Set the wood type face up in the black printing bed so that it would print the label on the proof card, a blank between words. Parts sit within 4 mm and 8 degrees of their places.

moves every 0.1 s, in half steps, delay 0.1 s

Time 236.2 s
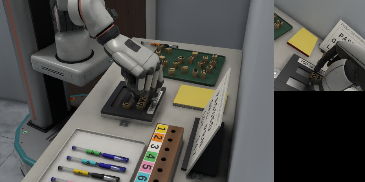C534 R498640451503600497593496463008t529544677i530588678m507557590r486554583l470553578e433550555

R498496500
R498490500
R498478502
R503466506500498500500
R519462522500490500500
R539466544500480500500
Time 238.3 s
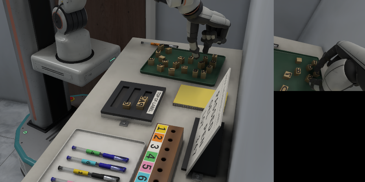C534 R550635508506600504577492564008t529544677i530588678m507557590r486554583l470553578e453555554

hold
R498498500
hold
hold
hold
R498514500
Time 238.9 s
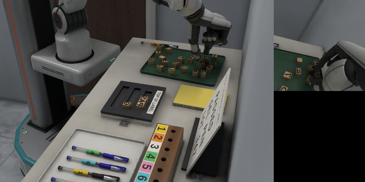C534 R550636508507600505576492565008t529544677i530588678m507557590r486554583l470553578e455556554

R498528500
R500530500
R498522502
R498514502
R498508500500500500500
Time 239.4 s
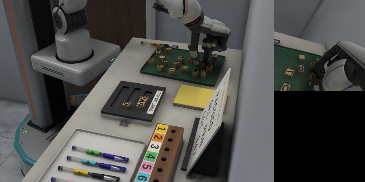C534 R551642508507600505576492565008t529544677i530588678m507557590r486554583l470553578e455557553

R498504500
R498502500
hold
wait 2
Rt500504500i500496500
hold
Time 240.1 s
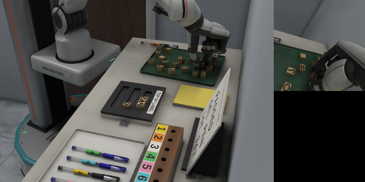C534 R550644508507600505576492565008t529544677i530588678m507557590r486554583l470553578e456557552

hold
Ri499498500
Rt499503500i499497500
Rt499504500i499495499
Rt499505500i499495499
Rt500505499i500494498
Rt502505498
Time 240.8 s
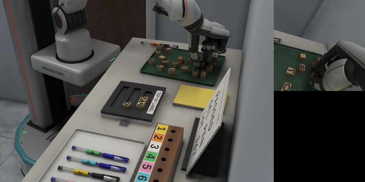C534 R550644508507600505576492565003t528547678i529585679m507557590r486554583l470553578e456557552

hold
hold
hold
R498482502
R498464502500496500500
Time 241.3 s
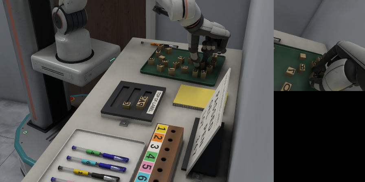C534 R550644508507600505576492565003t529547677i530584678m507557590r486554583l470553578e456557552

R494460505500478500500
R491470509500456502500
R487486514498442502500
R486500516498440502500
R489520511500454502500
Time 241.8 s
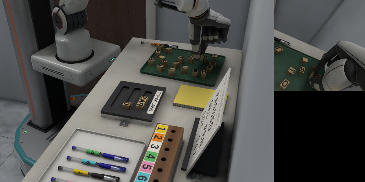C534 R549636510505600505554493584003t529547677i530584678m507557590r486554583l470553578e460561549

R495534507502472504500
R498536502502488504500
R498526502
R498512500
hold
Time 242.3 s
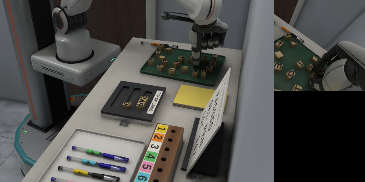C534 R548644512503600507533493594003t529547677i530584678m507557590r486554583l470553578e466566546

hold
hold
hold
hold
R496500500
hold
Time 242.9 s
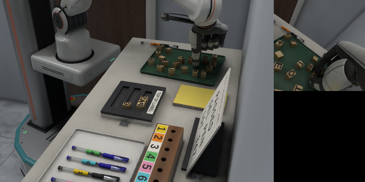C534 R548644512503600507533493594003t529547677i530584678m507557590r486554583l470553578e466567545

hold
hold
Rt503493500i500506500
Rt504490500
Rt505488499i500506500
Rt500498500i500502500
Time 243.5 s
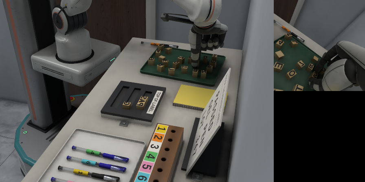C534 R547644511503600507533493594010t532541677i530588678m507557590r486554583l470553578e466567545

Rt497505500i500499500
Rt495507500i500498500
Rt497505500i500498500
hold
hold
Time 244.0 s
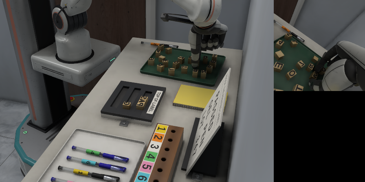C534 R547644511503600507533493594009t529543677i530588678m507557590r486554583l470553578e466567545

hold
R498496500
R498490500
R498476500
R498466500500504500500t499500500
R498470500500522500500
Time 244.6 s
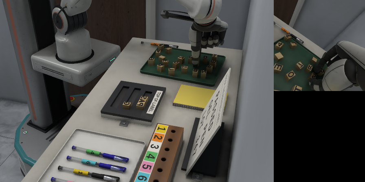C534 R547641511503600507533493594008t529544677i530588678m507557590r486554583l470553578e466566546

R498478502500542498500
R496488504500562498500
R496492504500578498500
R496494502498584498500
R494494503498584498500
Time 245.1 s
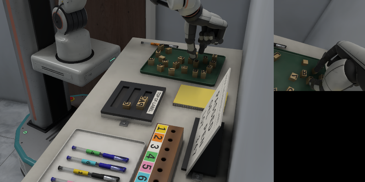C534 R547637512505600505576493564008t528544677i530588678m507557590r486554583l470553578e454555555

R494494505498584496500
R496494504496580496500
R496496502496570498500
R496496502498562498500
R494498503498554498500
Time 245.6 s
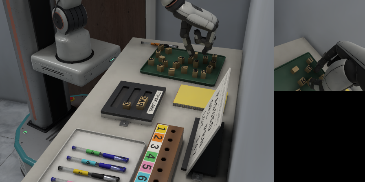C534 R546636512506600500600494497008t528544677i530588678m507557590r486554583l470553578e438545573

R494498505496548498500
R496498502496544500500
R496498502498540500500
R496498502498538500500
R496498502496536500500
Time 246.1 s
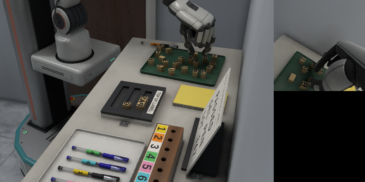C534 R545636512506600498590494456008t528544677i530588678m507557590r486554583l470553578e430543582

R498498502496536500500
R498500502498536500500
R496498502498536500500
R496498502498540500500
R498498500498546500500
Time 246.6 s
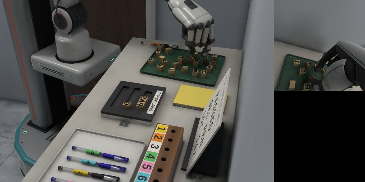C534 R545636513505600495569493428008t528544677i530588678m507557590r486554583l470553578e428543584

R498500500498556502500
R498498500498568502500
R498500502498576502500
R498500502498576502500
R498502502498570502500
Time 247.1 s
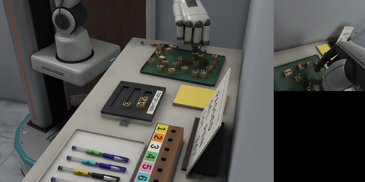C534 R544636513501600493516493402008t528544677i530588678m507557590r486554583l470553578e437544582

R500504502500560502500
R500504500500546502500
R498502500500536502500
R498502502500522502500
R498502500500510502500
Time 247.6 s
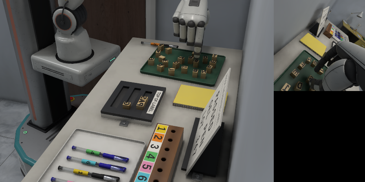C534 R544636513498600493470492405008t528544677i530588678m507557590r486554583l470553578e453549579

R498500500
hold
hold
R496512502500506502500
R496524502502510502500
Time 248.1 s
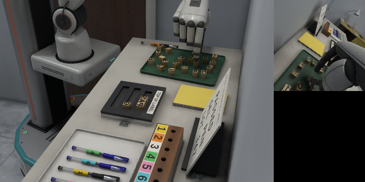C534 R544637513497600493467492406008t528544677i530588678m507557590r486554583l470553578e455549578

R498526502502508502500
R498520500
R498514500
R498510500
hold
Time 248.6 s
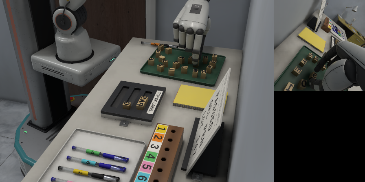C534 R543643513495600494462493408008t528544677i530588678m507557590r486554583l470553578e459551577

R496502500
hold
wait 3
Rt500504500i500496500
hold
hold
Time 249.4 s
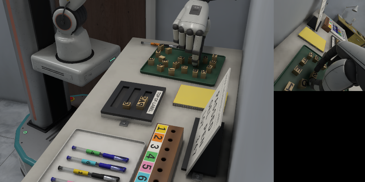C534 R543644513495600494462493408006t529544677i530587678m507557590r486554583l470553578e459551577

Rt500502500
Rt500503500i500497499
Rt500504500i500496499
Rt500505499i500495499
hold
Rt502505498i500494498
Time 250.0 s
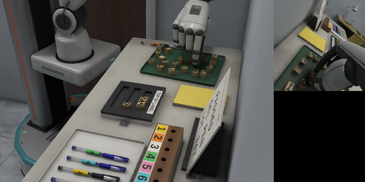C534 R543644513495600494462493408003t529547678i530585678m507557590r486554583l470553578e459551577

hold
hold
hold
R498482500
R498464498500498498500
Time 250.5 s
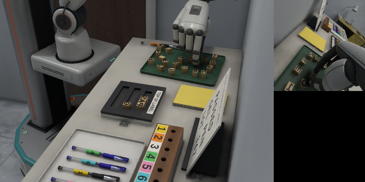C534 R543644513495600494462493408003t530547677i530584678m507557590r486554583l470553578e459551577

R489446489500482498500
R479440476500462500500
R463450458502442500500
R451468441502430500500
R449480439502428500500
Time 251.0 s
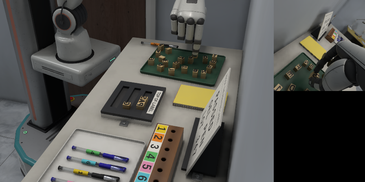C534 R539632508497600494489494401003t530547677i530584678m507557590r486554583l470553578e445546580

R453488445500430498500
R456494449500440498500
R458496450500452498500
R460496450500462498500
R460498448500468498500
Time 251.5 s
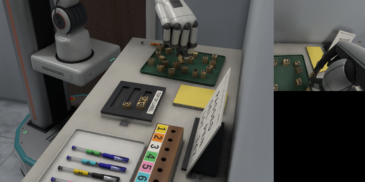C534 R528629493499600495547496412003t530547677i530584678m507557590r486554583l470553578e427543584

R458500447500470498500
R458498447500472498500
R458498448500472498500
R458500448500472500500
R458500447500472500500
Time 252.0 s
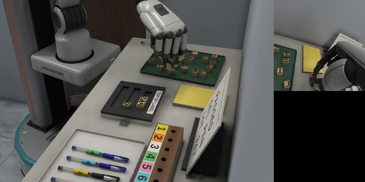C534 R517629479502600496570496429003t530547677i530584678m507557590r486554583l470554578e427543582

R455502445500468500500
R455504443500466500500
R455508443500464500500
R458514447500464500500
R465524458500468500500
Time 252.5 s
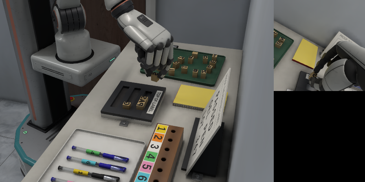C534 R505630463503600497589496454003t530547677i530584678m507557590r486554583l470554578e431545569

R476532471500476500500
R488532485
R496526496500498502500
R498512502
R500502504498500500500
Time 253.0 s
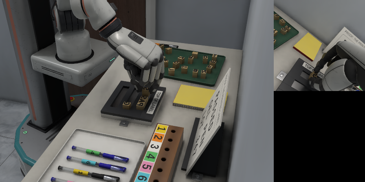C534 R500638456503600498595496470003t530547677i530584678m507557590r486554583l470554578e433549558

hold
R498498502
hold
R498500498498498500500
R498502496498496502500
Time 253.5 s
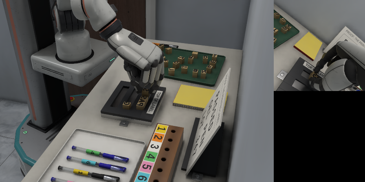C534 R500638456503600497596496471003t530547677i530584678m507557590r486554583l470554578e433549558

R498502498
R500502500
R502502500
R502504500
R498504500498500496500
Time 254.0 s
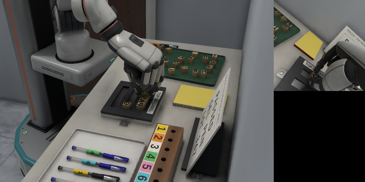C534 R500639455502600496596497472003t530547677i530584678m507557590r486554583l470554578e433549557

R494504501497500494500
R494504499497500494500
R498504498
hold
hold
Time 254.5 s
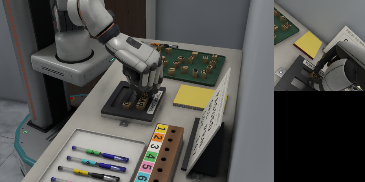C534 R499641455506600495596493472003t530546677i530584678m507557590r486554583l470554578e432549557

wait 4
R500496502
hold
hold
Rt499498500i500502500
Rt502493500i500506500
Rt503490499i500506500
